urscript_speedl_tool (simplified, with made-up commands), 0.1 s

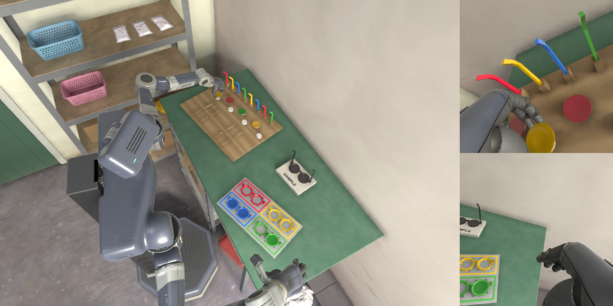R 162 965 198, -9 92 38, 95 -3 32, 96, tips 15 -12 123, 21 106 124, 4 106 125, -13 107 122, -28 104 102. L -68 1220 1231, 0 100 0, -56 0 -83, 41, tips 15 -18 124, 24 -74 126, 7 -75 125, -10 -41 64, -21 -39 58. Base. Camera 1274, 0 83 55, 100 0 0

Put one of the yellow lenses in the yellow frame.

right: speedl(in_tool([0.000, 0.000, 0.000, 0.00, 0.00, 0.00]), a=5)
right: rq_move(0)
right: set_thumb([0.000, 0.000, 0.000])
right: set_index([0.000, 0.000, 0.000])
right: set_middle([0.000, 0.000, 0.000])
right: set_ring([0.000, 0.000, 0.000])
right: set_little([0.000, 0.000, 0.000])
left: speedl(in_tool([0.165, 0.110, -0.035, 0.01, 0.01, 0.27]), a=5)
left: rq_move(185)
left: set_thumb([0.000, 0.000, 0.000])
left: set_index([0.000, 0.000, 0.000])
left: set_middle([0.000, 0.000, 0.000])
left: set_ring([0.000, 0.000, 0.000])
left: set_little([0.000, 0.000, 0.000])
set_base([0.000, 0.000, 0.00])
